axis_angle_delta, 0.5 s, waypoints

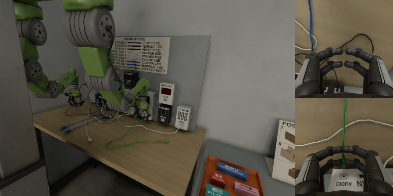R 569 -104 896, 1 0 -100, -1 100 0, 0, tips 19 -8 130, 18 4 130, -18 9 130, -18 -11 130. L 423 398 922, 4 1 -100, -17 99 0, 3, tips 19 10 131, 18 -9 130, -18 -10 130, -18 9 131. Base. Camera -247 -581 1336, 85 46 -28, 49 -87 6

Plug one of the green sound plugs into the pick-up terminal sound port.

right position: 0.9 -0.1 0.0; rotation: 0.50 -0.66 -0.55 0.5; gripper: 0.0; thumb: 0.0 2.1 -1.7; index: 0.0 -2.8 -2.6; middle: 0.0 -3.0 -2.5; ring: 0.0 3.0 -2.4
left position: -0.1 -0.1 0.0; rotation: 0.78 -0.55 -0.29 0.2; gripper: 0.3; thumb: 0.0 0.0 0.0; index: 0.0 0.0 0.0; middle: 0.0 0.1 0.0; ring: 0.0 0.0 0.0
base: 0.0 0.0 0.0
